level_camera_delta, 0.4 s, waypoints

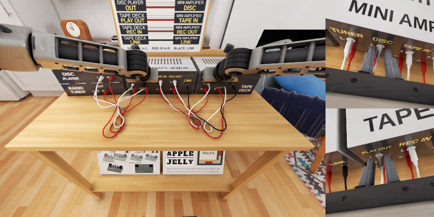R 205 262 482, 0 68 73, 100 0 0, 20. L -74 262 480, -1 67 74, 100 1 1, 20. Base. Head -1 41. Camera 344, 0 66 75, 100 0 0

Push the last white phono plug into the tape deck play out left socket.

R510470480501499500506 L480470480500500500500 B500500500 E501499
